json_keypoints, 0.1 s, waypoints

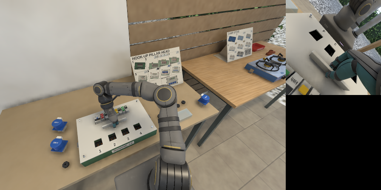R 414 106 76, 11 2 -99, -99 -1 -11, 3, tips 12 28 106, 18 43 105, 3 44 104. Base. Camera 14 124 663, 64 -30 -70, -43 -90 0
{"arm": {"points": [400.8, 104.3, 195.6, 425.1, 106.5, 77.5, 402.0, 106.4, 75.0], "thumb": [12.4, 27.7, 105.7], "index": [17.6, 43.3, 104.5], "middle": [3.0, 43.5, 104.1]}, "base": [0.0, 0.0, 0.000]}

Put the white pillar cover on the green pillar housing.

{"arm": {"points": [401.2, 104.8, 198.3, 423.2, 106.0, 79.9, 403.3, 106.0, 77.9], "thumb": [12.8, 41.0, 101.9], "index": [16.9, 34.9, 100.8], "middle": [3.6, 38.1, 101.3]}, "base": [0.4, 0.7, 0.000]}
